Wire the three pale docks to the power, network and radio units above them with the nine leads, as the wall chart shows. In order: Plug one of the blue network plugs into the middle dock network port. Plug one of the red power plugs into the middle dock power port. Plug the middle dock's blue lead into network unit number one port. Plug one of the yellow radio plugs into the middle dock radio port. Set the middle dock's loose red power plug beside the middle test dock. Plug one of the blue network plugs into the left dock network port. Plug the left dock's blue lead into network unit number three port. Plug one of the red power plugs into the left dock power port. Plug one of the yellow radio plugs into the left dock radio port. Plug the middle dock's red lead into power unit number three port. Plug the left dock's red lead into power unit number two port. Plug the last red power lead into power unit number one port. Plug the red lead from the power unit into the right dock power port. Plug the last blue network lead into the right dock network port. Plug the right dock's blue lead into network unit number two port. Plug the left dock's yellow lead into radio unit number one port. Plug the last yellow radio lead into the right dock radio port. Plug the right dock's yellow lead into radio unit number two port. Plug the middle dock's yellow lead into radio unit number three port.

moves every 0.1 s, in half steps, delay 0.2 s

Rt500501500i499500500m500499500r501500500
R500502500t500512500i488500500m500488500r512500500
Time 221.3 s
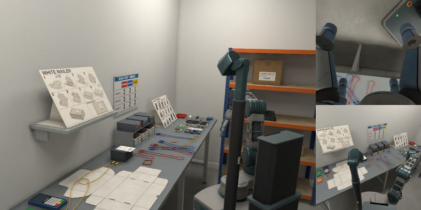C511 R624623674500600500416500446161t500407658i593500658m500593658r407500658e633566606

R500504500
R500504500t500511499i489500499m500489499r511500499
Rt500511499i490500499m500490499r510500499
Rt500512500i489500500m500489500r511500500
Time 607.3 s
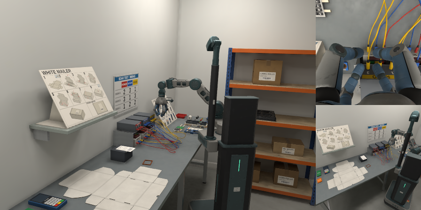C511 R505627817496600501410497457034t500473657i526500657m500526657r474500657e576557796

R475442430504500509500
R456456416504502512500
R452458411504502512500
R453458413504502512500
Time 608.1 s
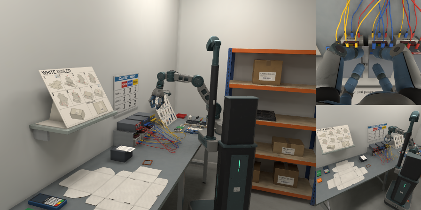C511 R493605787481598506411486457034t500474657i526500657m500527657r474500657e577549780

R478482462502502506500
R488490479502502503500
R496496491
hold
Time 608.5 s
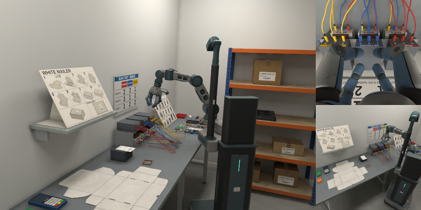C511 R487599776476597508411482458034t500474657i526500657m500527657r474500657e572547771

hold
hold
R521498492t500497500i503500500m500503500r497500500
R546494485t500485500i515500500m500515500r485500500
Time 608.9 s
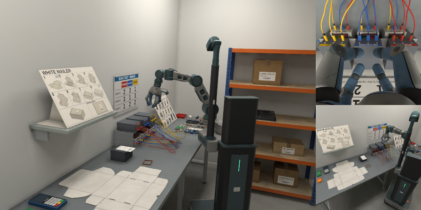C511 R486599776476597509411482458034t500474657i526500657m500527657r474500657e571547770

R572486476t500482500i517500500m500517500r482500500
R584484470t500487500
R587486468i507500500r493500500
R582488471
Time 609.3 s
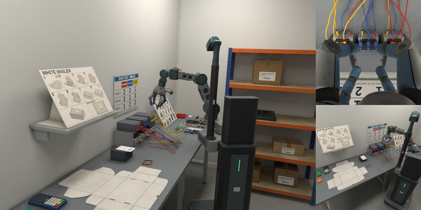C511 R497598772475596509411481457063t500458657i540500658m500540658r460500657e580544771

R564490477
R544494483
R523498491
hold
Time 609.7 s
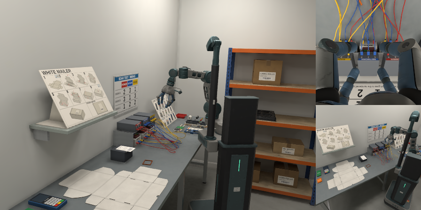C511 R513595766475596509411481457070t500456657i544500657m500544657r456500657e596539773

hold
hold
hold
hold
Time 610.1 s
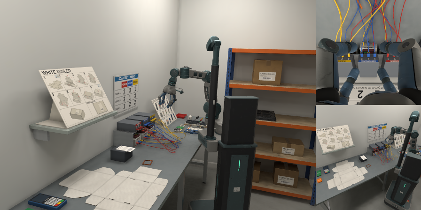C511 R514595766476597509411482457070t500456657i544500657m500544657r456500657e598539773

hold
hold
hold
hold
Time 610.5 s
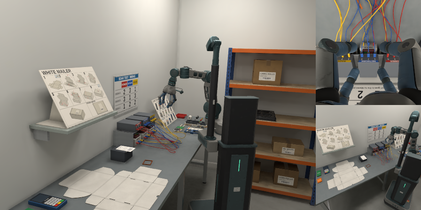C511 R514595766476597509411482458070t500456657i544500657m500544657r456500657e598539773

hold
hold
hold
